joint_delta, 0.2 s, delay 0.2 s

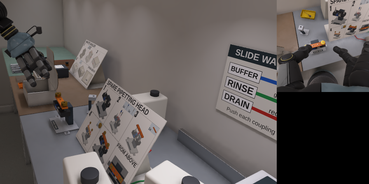R joints -2 5 -8 135 29 2 64, 646 -64 293, 62 -7 -78, -14 -99 -3, 70, tips 0 -48 174, 30 124 157, 0 45 177, -30 125 157. Torso joints 478. Camera 636 -1048 592, 38 85 -37, 92 -37 8

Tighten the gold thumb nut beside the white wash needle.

done
